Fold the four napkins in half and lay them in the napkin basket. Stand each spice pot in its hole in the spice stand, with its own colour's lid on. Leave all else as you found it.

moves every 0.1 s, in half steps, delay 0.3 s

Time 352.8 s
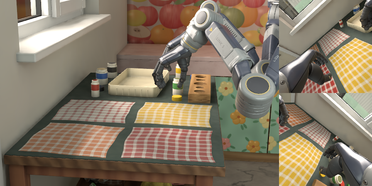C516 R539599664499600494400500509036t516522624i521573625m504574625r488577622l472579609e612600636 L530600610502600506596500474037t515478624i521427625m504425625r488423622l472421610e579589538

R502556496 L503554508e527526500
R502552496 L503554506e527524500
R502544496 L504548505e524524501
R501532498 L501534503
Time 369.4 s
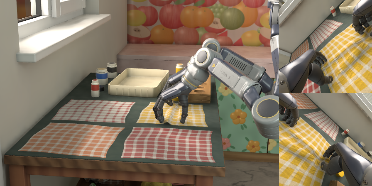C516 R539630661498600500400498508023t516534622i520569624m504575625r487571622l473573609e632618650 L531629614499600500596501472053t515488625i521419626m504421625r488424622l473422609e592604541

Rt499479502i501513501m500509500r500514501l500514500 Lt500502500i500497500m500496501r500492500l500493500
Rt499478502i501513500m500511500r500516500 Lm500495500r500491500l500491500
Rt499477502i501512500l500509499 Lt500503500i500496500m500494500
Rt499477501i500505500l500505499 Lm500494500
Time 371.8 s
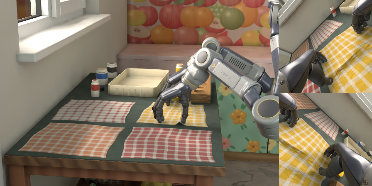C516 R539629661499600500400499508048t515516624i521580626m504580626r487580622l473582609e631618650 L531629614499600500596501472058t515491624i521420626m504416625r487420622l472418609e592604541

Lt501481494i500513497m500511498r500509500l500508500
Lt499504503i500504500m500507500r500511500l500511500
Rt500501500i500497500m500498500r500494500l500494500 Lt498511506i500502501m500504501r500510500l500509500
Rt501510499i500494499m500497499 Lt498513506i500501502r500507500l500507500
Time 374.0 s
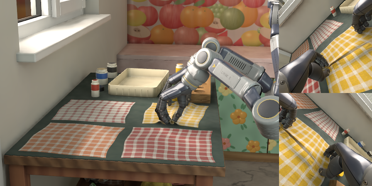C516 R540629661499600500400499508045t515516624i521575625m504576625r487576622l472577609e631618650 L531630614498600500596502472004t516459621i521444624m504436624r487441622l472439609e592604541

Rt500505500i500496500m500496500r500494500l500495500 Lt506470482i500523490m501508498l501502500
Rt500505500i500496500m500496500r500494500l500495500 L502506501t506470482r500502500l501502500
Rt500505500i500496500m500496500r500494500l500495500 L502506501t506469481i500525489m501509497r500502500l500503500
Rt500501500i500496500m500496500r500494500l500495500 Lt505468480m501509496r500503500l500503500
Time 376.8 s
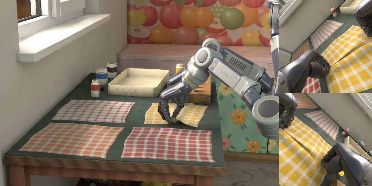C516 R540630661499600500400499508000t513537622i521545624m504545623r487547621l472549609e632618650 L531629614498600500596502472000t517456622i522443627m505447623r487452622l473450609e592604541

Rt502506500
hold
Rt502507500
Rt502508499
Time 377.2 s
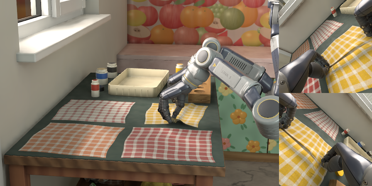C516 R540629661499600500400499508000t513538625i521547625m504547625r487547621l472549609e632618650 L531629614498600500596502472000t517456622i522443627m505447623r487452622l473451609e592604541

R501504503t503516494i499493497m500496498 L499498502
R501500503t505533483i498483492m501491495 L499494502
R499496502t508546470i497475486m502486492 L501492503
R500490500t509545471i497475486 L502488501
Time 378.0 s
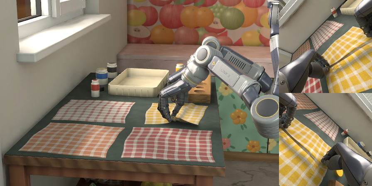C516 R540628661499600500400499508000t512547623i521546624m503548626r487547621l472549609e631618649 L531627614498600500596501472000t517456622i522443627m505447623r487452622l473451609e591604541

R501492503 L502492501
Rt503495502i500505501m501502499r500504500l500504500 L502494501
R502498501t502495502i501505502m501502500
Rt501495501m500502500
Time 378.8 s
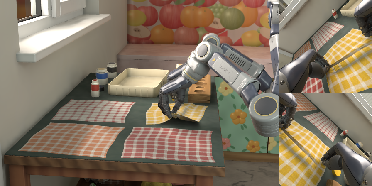C516 R540625661499600500400499508000t513544624i522551626m503551626r487551621l472553609e630616648 L531624614498600500596501472000t517456622i522443627m505447623r487452622l473451609e590603541

Rt501499500i501501500m500501500r500502501l500502500
Rt500490501i501509502m500509501r500509501l498509501
Rt500480501i502518501m499519502r500517501l499515500
Rt500478500i499520500m500519500r501515500l500517500
Rt501485500i500515499
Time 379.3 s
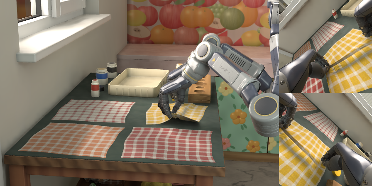C516 R540626661499600500400499508000t513544623i523550626m503551626r487551621l472553609e630616648 L531624614498600500596502472000t517456622i522443627m505447623r487452622l473451609e590603541

Ri498507499r500507499l501508499
hold
Rm501500500
Rt501501500i499499499m501500499r500501500
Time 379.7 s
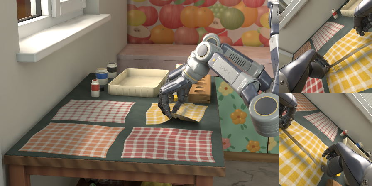C516 R540626661499600500400499508031t513524624i523570626m503570626r488568622l472570610e630616648 L531625614498600500596502472000t517456622i522443627m505447623r487452622l473451609e590603541

hold
Rt501501501
hold
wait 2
L502500501
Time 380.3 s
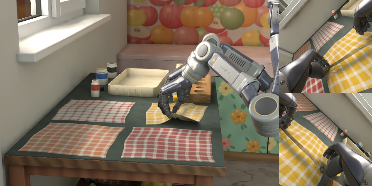C516 R540626661499600500400499508034t515522624i521571625m504572625r488572621l472574609e630616648 L531625614498600500596502472000t517456622i522443627m505447623r487452622l473451609e590603541

R504502500 L502504501
R505504498 L502508501
R505504498 L502508501
R506504501 L502506501
R506504501 L502506501
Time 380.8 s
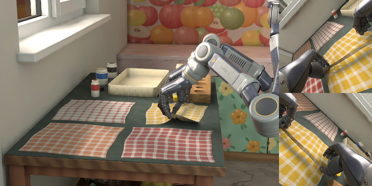C516 R540626661499600500400499508034t515523625i521571625m504572625r488572621l472574609e630617648 L531625614498600500596502472000t517456622i522443627m505447623r487452622l473451609e590603541

R504504500501500503500 L504508502
R504504500 L504508502
R504504500 L502504501
hold
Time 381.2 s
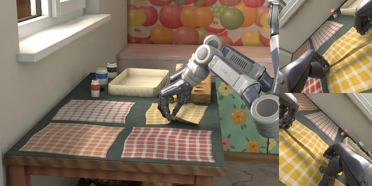C516 R541627661499600500400499508034t515523625i521571625m504572625r488572621l472574609e631618649 L531627614498600500596502472000t517456622i522443627m505447623r487452622l473451609e591604541

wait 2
R502500501 L502500501
R502502501
R502504501 L502502501
R502504501
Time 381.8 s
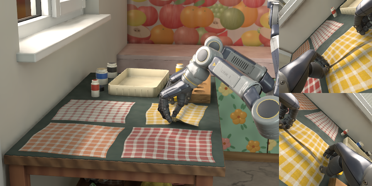C516 R541628660498600500400498508034t515523625i521571625m504572625r488572621l472574609e633618650 L531628614498600500596502472000t517456622i522443627m505447623r487452622l473451609e592605541

R502504501 L502502501502500501500
R502506501
R502506501
R502508501 L501502503
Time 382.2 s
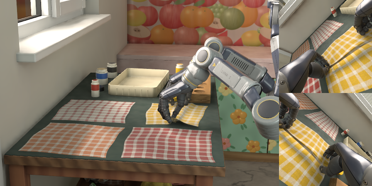C516 R541629660498600500400498508034t515523625i521571625m504572625r488572621l472574609e633619651 L531629614498600500596502472000t517456622i522443627m505447623r487452622l473451609e592605541

R501506503
L501502503
L502504501
Rt501499499
hold
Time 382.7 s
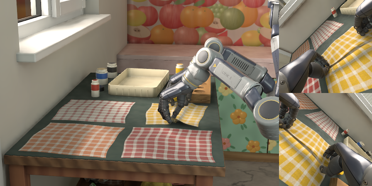C516 R541629660498600500400498508033t515523625i521571625m504572625r488572621l472574609e633619651 L531629614498600501596502472000t517456622i522443627m505447623r487452622l473451609e593605541

hold
hold
Rt500499501
R502502501
Rt501488501i500511500m500510500r500510500l501509500 Lt503468482i497526488m499505498r499496501l498496501
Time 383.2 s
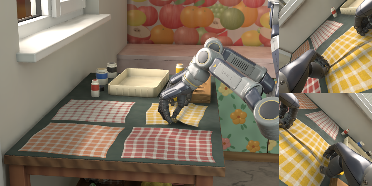C516 R541629660498600500400498508034t515522623i521571625m504572625r488572621l472574609e633619651 L531629614498600501596502472000t517456622i522443627m505447623r487452622l473451609e593605541

Rt501476500i500519500m500518500r500516501l500518499 Lt499496498i499502498m499487503r499483503l495483503
Rt501470499i500520500m500519500r500517501l500518498 Lt498532503i499479500m499469503r497461501l497464501
Rt501472498r500513500l500511498 Lt498545502i499465499m500466502r499462500l502459496
Rt501477497 Lt498548501i499464499m500474500r501475498l503475496
Rt500486497 Li499467496m500477498r503487498l502489497
R502502501t499494498 Lt499518497i500486497m500489499r502493498l501493497
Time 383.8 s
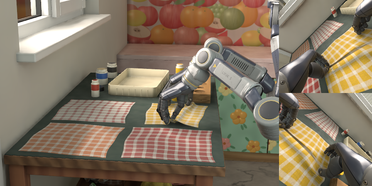C516 R541629660498600500400498508063t516509625i521587625m504587625r487586622l472590608e633619651 L531629614498600501596502472005t517458622i521441626m504436626r486436625l468434613e593605541

Rt499509502i499496500m500498500r500493500l500494502 Lt500509498i500498499m500494499
R502504501t499522504i499492501m500496501 Lt500499500i501505501m500501500
Rt500531503i499488500m500494500 L501500503t500494501m500502500r500499500l500499500
L501502503t500493502i500503501
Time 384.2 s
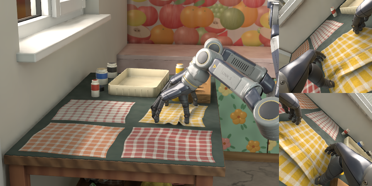C516 R541630660498600500400498508090t516487622i522592625m504592625r487593622l472594607e634619652 L531629614498600501596502472088t515505624i520400624m504404625r487408622l471408608e593605541

R498506504t501522501i500495500m500495500r500498500l500498500
Rt500502500i501511500m500505500r500507500l500503499 L500502500t501497501
R496506503l500507498 L499504502t501497500
R496504503m500506500 Lt501495501i500502500m500501500r500505500l500504502
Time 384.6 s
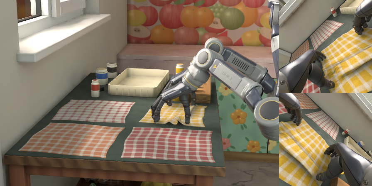C516 R542629660499600500400499508070t515499624i520581625m504587625r487586622l472588609e633619651 L531630614498600501596502472083t514503624i521405625m504405625r487405622l472404607e593605541

Ri500503500 Lt501489501i500505500m500503500r500506500
Rt500503500 Lt501485501i500507500m500504500l500504502
Rt500504500 Lt501487501i500504500m500503500
Rt500505500 L500504500499500502500t501489501m500503500r500502500l500503501
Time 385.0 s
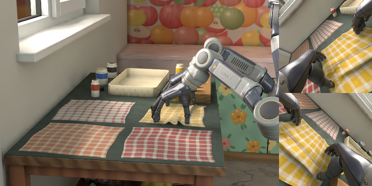C516 R541629660499600500400499508078t515499624i521591625m504591625r487592622l472594607e633619651 L531630614498600501596502472083t515504624i521406625m504406625r487406622l472405607e593605541

Lt501492500i500501500m500503500r500503500l500503500
Rt500506501 L499502502t500493500i501500500m500502500r500503500
Lt500494500
Lm500502500r500503500l500499499
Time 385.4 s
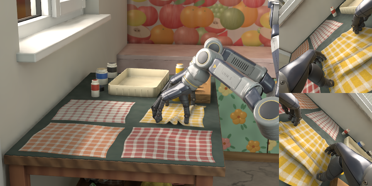C516 R541629660499600500400499508078t515499624i521592626m504592625r487593622l472595607e633619651 L531630614499600501596501472075t515500624i521412625m504408625r487411622l472411609e593605541

R501504503t500507501 Ll499499499
Li499500500l499498499
Rt500508501 Lt500496501l499498498
hold
R499500502t500508501 L500498500
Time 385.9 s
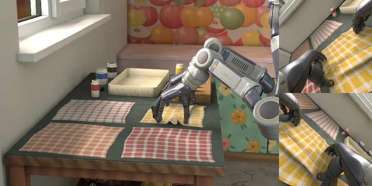C516 R541629660499600500400499508078t515499624i521592626m504592625r487593622l472595607e633619651 L531630614498600500596502472073t515499624i522412625m504410625r488416622l473417611e593605541

R499494502 L500492500t500496500
R499488502t500508501 L501486503t500502500i500494500m500495500r500489500l500492499
R501482503t500503500 L503482504l501492499
R504480502t500497499 L504480502t500505500
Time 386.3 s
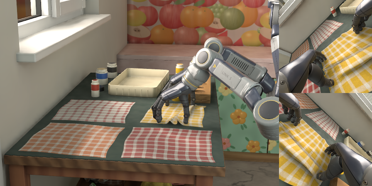C516 R542629660499600500400499508076t515501624i521592626m504592625r487593622l472595607e633619651 L531629614498600500596502472072t515498625i521412625m504411625r488416622l473416609e593605541

R504482502t500494499 L502482501t500502500m500498500l500496498
R502486501 L502486501
hold
hold
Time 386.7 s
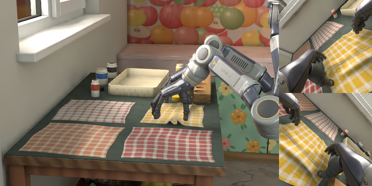C516 R541626660498600500400498508070t515507625i521592626m504592625r487593622l472595607e632618650 L531626614498600501596502472078t515500625i521407626m504407625r488406622l473407608e591604541

hold
R496498503t500509500i500493500m500492500r500492500l500494502 L495498502t500492500i500508500m500509500r500508500l499509501
R488498505500502500500t500513500i500489500m500488500r500489500l500490502 L485498503t500489500i500511500m500512500r500512500l499513501
R481498506i500489500m500488500r500489500l500490502 L477498506500502500500t500489500i500511500m500512500r500512500l500511501
R478498507500504500500t500511500i500489500m500488500r500488500l500487500 L473498508t500490500i500511500m500512500r500512500l500509500
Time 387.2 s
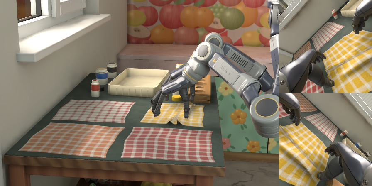C516 R541624660498600500400498508075t515502624i521592626m504592625r487593622l472595607e631617649 L531624614498600501596502472079t515501625i521406625m504406625r488405622l473408608e590604541

R479498505t500499500i500500499m500499500r500494500l500494500 L473496508500502500500t500490500i500512500m500511500r500511500l500504500
R479498505499502502500t500511498i500494499m500497499r500494500l500494500 L476496508t500490500i500505500m500505500r500505500l500504500
R479498505499504502500t500501500i500496500m500497500r500497500l500498500 L477498506t500497500i500505500m500504500r500505500
R482498504t500503500i500495500r500496500l500497500 L477498506500502500500t500497500r500502500e483488502
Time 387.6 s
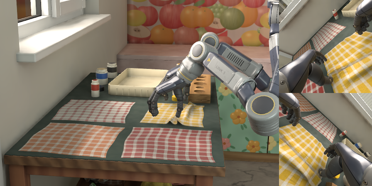C516 R537624661498600500401498510050t515515624i521580626m504579625r487580622l472582610e627615647 L526624615498600501596502472055t515489625i521419626m504419625r488419622l473421609e587602542

R484498505500504500500t500501501i500496501m500496501 L478498507t500498499i500504499e484486501
R484498505t501515498i500493499m500497499 L481498506501502503500t501488498i500507499m500503500
R484500505499504502500t500502500i500498500m500498500l500499500 L484498505t500496500i500502500m500501500
R487500504 L484500505t501491499i500504500m500502500
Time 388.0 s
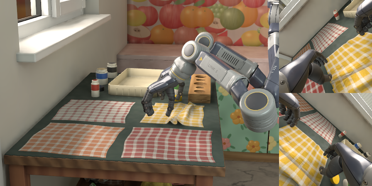C516 R532624662498600500401498512041t515519624i521575625m504575625r487574622l472576609e623614646 L520624616499600501595502470040t515481625i521427626m504427625r488426622l473425609e583600544

R489504503 L487504504500502500500t499505501i500496501m500499500
R488508505 L489510503
R489514503 L491514504
R495516502 L494516503
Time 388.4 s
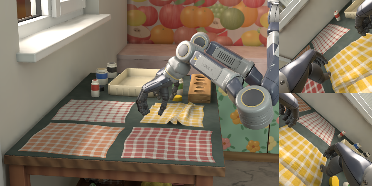C516 R529624663498600500401498515032t515524624i521571625m504572625r488573622l472575609e621612645 L516624617498600501595503469029t515474624i521431625m504429625r488427622l473425609e581598545

R498514504500502500500 L496514503t500501500
R499510502 L499508502
L502504501
hold
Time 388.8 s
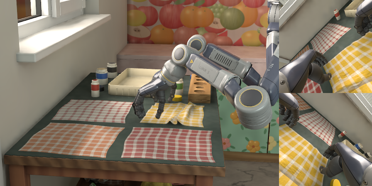C516 R526627663498600500401498515035t515521624i521572625m504572625r488573622l472575609e620612646 L513627618498600501595502468036t515478624i521428626m504428625r488427622l473425609e581599546

hold
hold
R501500503 L502500501
R501504503 L502502501
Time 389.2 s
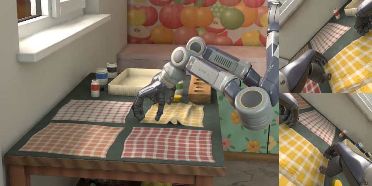C516 R526628664498600500401498516035t515521624i521572625m504572625r488573622l472575609e620613646 L513629618498600501595502468036t515479624i521428626m504428625r488427622l473425609e581600546

R502506501 L502504501
R502506501 L502504501
R502506501 L502504501
R502508501 L501506503
hold
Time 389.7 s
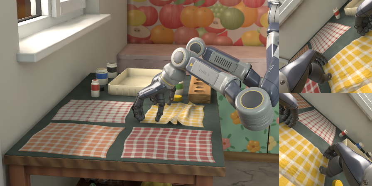C516 R525629664498600500401498516035t515521624i521572625m504572625r488573622l472575609e620613646 L513629618498600501595502468036t515479624i521428626m504428625r488427622l473425609e582600546

R501508503 Lt501500500
Rt501499501 L500506500
hold
Rt501499501
hold
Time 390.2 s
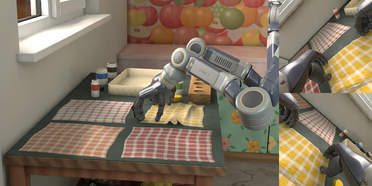C516 R526629664498600500401498516035t515522624i521572625m504572625r488573622l472575609e620613647 L513629618498600501595502468036t514479624i521428626m504428625r488427622l473425609e582600546

R501506503
Rt501498500
hold
hold
R502506501
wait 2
Rt500504500i500495500m500495500r500494500l500495500 Lt500495500i500507499m500505500r500505500l500504500
hold
Rm500495500r500494500l500495500 Lr500505500l500504500
Rt500504500i500495500m500495500r500494500l500495500 Lt500495500i500504500m500505500r500505500l500504500
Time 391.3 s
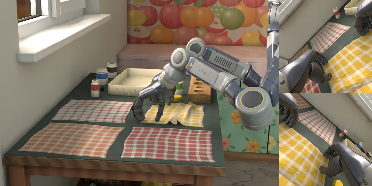C516 R526629664498600500401498516035t515521624i521572625m504572625r487573622l472575609e620613646 L513629618498600501595502468036t515479624i521428626m504428625r488427622l473425609e582600546

Rt501505500i500495500m500495500r500494500l500495500 Lt500495500i500503500m500505500r500505500l500505500
Ri500495500m500495500r500494500l500494500 Lt500499500i500503500m500505500r500505500l500505500
Rt501506500i500495500m500495500r500494500l501494500 Li500504500m500505500r500505500l500506500
Rt501501500i500495500m500495500r500494500l501494500 L499506502i500504500m500505500r500505500l500506500
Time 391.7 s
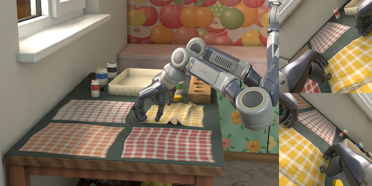C516 R526629663498600500401498516027t514523624i521565625m504565625r487565622l472568609e620613646 L513629618498600501595502468028t515478625i521435625m504434625r488434622l472430610e582600546

Ri500495500m500495500r500494500l500494500 Li500504500m500505500r500505500l500506500
Ri500495500m500495500r500494500l500494500 Lt500499500i500504500m500505500r500505500l500506500
Ri500495500m500495500r500494500l500494500 Li500504500m500505500r500505500l500506500
Ri500495500m500495500r500494499l500494500 Li500504500m500505500r500506500l500506500
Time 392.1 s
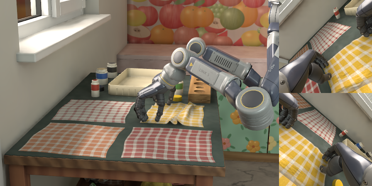C516 R526629663498600500401498516021t514523625i521559625m504559625r487557622l473561609e620613646 L513629618498600501595502468023t515478625i521440625m504440625r488440622l472437610e581600546

Ri500494500m500494500r500494499l500494500 Li500504500m500505500r500506500l500506500
Ri500494500m500494500l500495500 Li500504500m500505500r500506500l500506500
Ri500494499m500494500 Li500505500m500505500r500506500l501506500
Rt502523495i499491496m500495497 Li500505500m500505500
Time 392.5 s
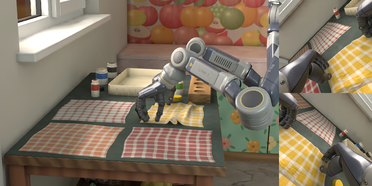C516 R526629664498600500401498516016t515523625i521553626m504553626r487550622l472553610e620613646 L513629618498600501595502468018t515479625i521444625m504446625r488446622l472445610e581600546

Rt504540485i498483492m501491494 Li500505500
Rt506550475i497478488m501488492 Lt500493499i500501499m500501499
Rt506539478m501491495 Lt502475494i499509496m500505497
R502504501i497479488 Lt504458485i498517492m501510494
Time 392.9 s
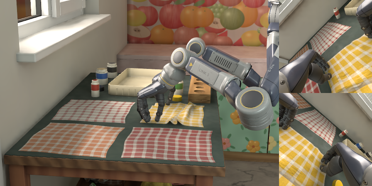C516 R526629663498600500401498516001t515529624i521544623m504547624r487547621l472549610e620613646 L513629618498600501595502468013t515479625i521449626m504452626r487453622l473451610e581600546

R500506500t507535480i497477487m500489495 Lt506451476i498522488m501512493
R502500501t507536479 L502500501500500500500t506464480i498521489
Lt506465480i497522487
Rt508536478 L501500503
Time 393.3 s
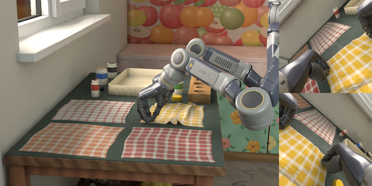C516 R526630664498600500401498516000t514541621i521545624m505545623r487547621l472549610e621613647 L513630618498600501595502468000t515462622i521455624m504457623r488453622l473451610e582600546

Lt507465480
hold
hold
Lt507466479i496523486
R502504501 L501502503
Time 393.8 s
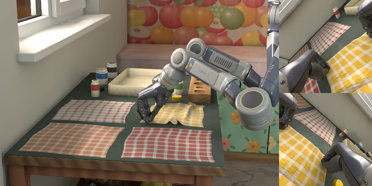C516 R526630664498600500401498516000t513542621i521545624m505544624r487547621l472549610e621613647 L513630618498600501595502468000t514458621i521454624m505457623r488453622l473451610e582600546

L501504503t507466479
R502506501
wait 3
R502506501
R499506502 L500504504
R495506502 L495504504
R489506503 L493504505
R486504506 L488504505i496522487
R484504505 L487504504
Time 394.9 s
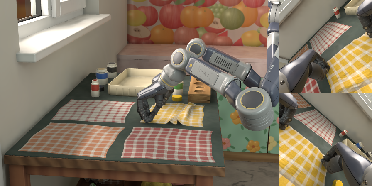C516 R525630664497600500401497516000t514542622i521545624m505543624r487547621l472549610e620613647 L513630617498600501595502469000t514458621i521455624m505457623r488453622l473451610e582600546

R484504505 L487504504
R484506505 L487504502
R484506505 L487504502
R486506506 L487504504
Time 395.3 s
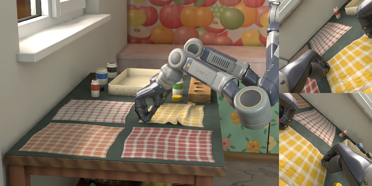C516 R523630664498600500401498516000t514542622i521545624m505543623r487547621l472549610e618612646 L511630618498600501595502468000t514458621i521455624m505457623r488453622l473451610e580600547

R486504506 L485504503
R484504505 L486504502
R484504505 L487504502
R484504505 L487504502
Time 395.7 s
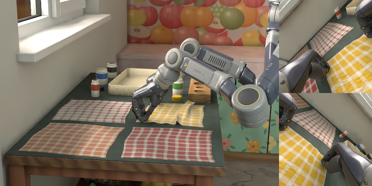C516 R520630665498600500401498516000t514542622i521545624m505543623r487547621l472549610e615611646 L508630619498600501595502468000t514458621i521455624m505457623r488453622l473451610e579599548

R484504505 L487504502
R486504506 L487504504
R486506506 L487504504
R487506504 L487504502
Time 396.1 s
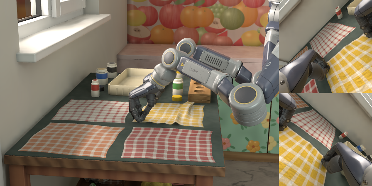C516 R517630665498600500401498516000t514542622i521545624m505543623r487547621l472549610e613610646 L506630619498600501595502468000t514458621i521455624m505457623r488453622l473451610e577598549

R488504505 L490504502t507466479
R491504504 L492504503
R494504503 L495504502
hold
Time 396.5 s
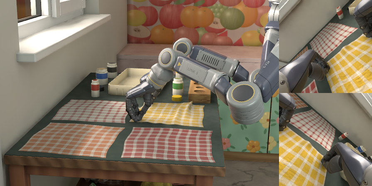C516 R514630666498600500401498516000t514542622i521545624m505543623r487547621l472549610e610608646 L503630620498600501595502468000t514458621i521455624m505457623r488453622l473451610e576597550

hold
hold
R499498502 L498496499
R499492502 L500490500
